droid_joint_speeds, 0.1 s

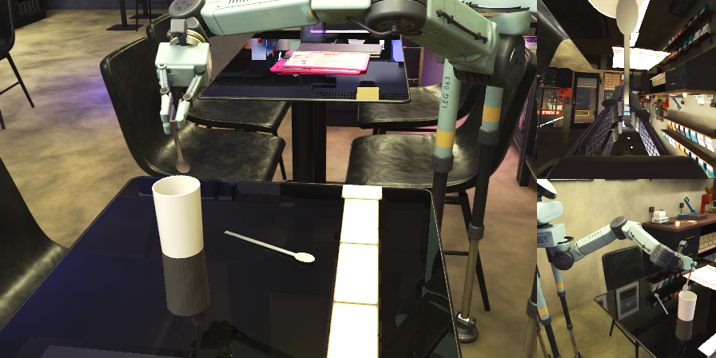R joints -3 117 106 81 -61 -105 70, 864 -203 256, 68 58 -45, -66 75 -3, 7. Torso joints 584. Camera 1386 518 556, -64 -64 -42, -70 72 -3

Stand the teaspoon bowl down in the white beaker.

[0.14, -0.06, 0.07, -0.22, 0.08, 0.03, 0.13, 1.00, 0.000]
